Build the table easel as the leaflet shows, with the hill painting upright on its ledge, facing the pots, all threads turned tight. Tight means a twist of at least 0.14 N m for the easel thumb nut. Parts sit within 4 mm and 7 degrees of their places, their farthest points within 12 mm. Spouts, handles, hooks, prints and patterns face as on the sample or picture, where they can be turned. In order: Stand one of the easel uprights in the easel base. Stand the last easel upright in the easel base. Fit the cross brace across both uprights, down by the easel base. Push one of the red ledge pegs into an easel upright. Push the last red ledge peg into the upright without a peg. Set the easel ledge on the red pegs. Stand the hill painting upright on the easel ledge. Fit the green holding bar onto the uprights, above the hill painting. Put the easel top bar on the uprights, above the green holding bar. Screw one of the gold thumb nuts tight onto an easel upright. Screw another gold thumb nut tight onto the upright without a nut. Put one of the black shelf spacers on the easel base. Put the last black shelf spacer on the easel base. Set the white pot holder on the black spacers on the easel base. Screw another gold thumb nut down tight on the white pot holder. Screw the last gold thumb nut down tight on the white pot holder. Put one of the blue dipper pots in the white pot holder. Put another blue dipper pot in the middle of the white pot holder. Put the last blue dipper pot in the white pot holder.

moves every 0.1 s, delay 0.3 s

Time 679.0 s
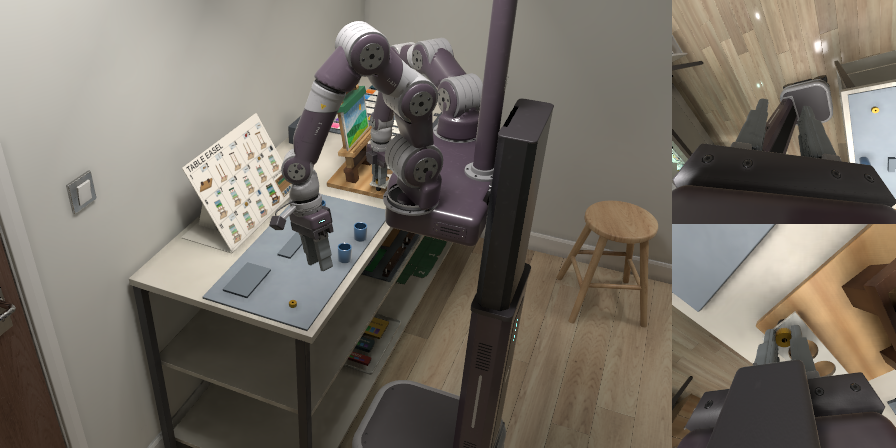C534 R541819783500600500440500580019e554698758 L495744567519596482442526577040e518628591

R501500500
R501500500500500500500
hold
hold
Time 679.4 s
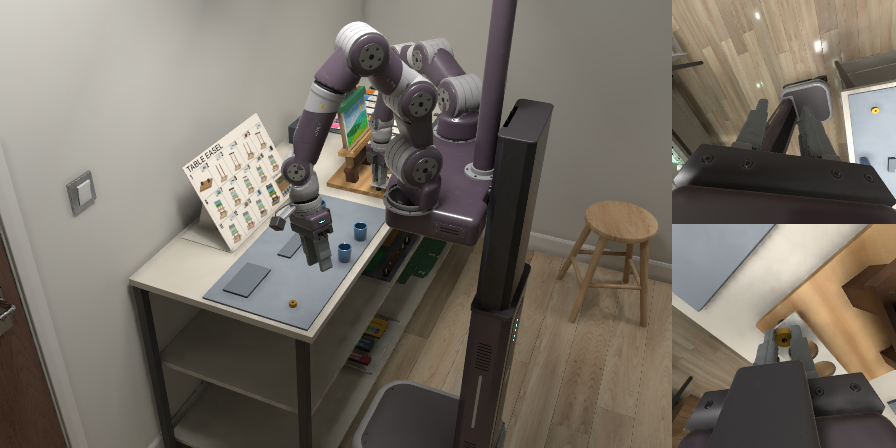C534 R541819783500600500440500580019e554698758 L495744567519596482442526577040e518628591

hold
R502500501500523500500
R502500501500546500500
R502500501500555500500
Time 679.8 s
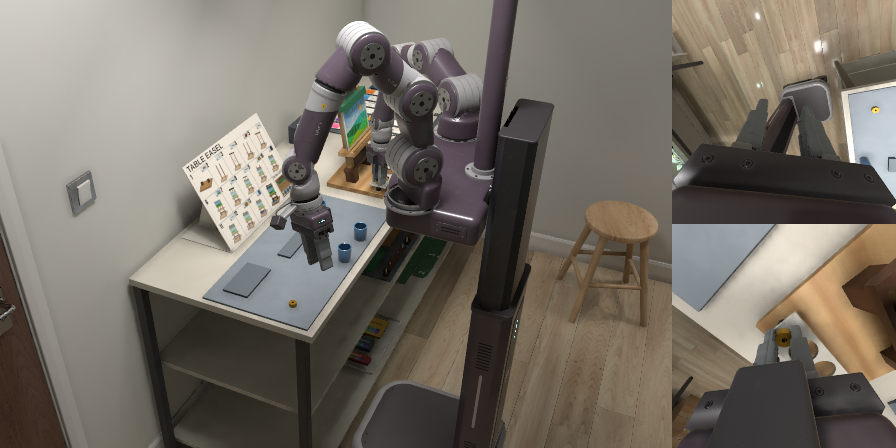C534 R541819783499600500440500580019e554698758 L495744567519596482442526577040e518628591

R501500501500555500500
R501500501500555500500
R501500501499553501500
R501500501500541501500
